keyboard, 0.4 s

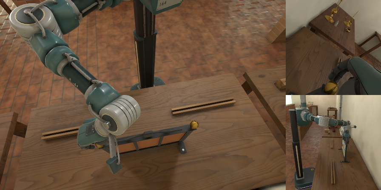R -165 497 99, -1 100 0, -100 -1 -9, 33, tips 15 22 125, 24 69 126, 7 70 125, -10 41 59, -22 40 54. Base. Camera 775, -3 87 50, 100 3 0

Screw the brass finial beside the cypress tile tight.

> d1 f1 q45 x1 thumb 0 2 0 ring 0 0 4 little -1 0 3
